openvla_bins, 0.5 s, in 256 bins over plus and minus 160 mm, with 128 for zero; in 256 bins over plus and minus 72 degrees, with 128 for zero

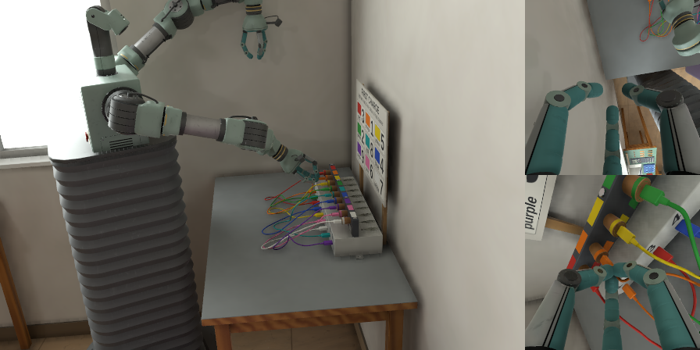R 195 8 1961, 80 53 28, -59 76 28, 0, tips 0 -6 144, 8 4 145, -8 4 145. L -21 -456 2028, 7 92 39, 37 34 -86, 30, tips 0 23 147, 20 -11 147, -20 -11 147. Camera 902, -7 -92 -39

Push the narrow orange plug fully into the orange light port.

138 125 127 128 129 128 0 128 130 127 127 127 127 130 127 127 127 128 128 128 128 128 55 128 128 128 128 128 128 128 128 128
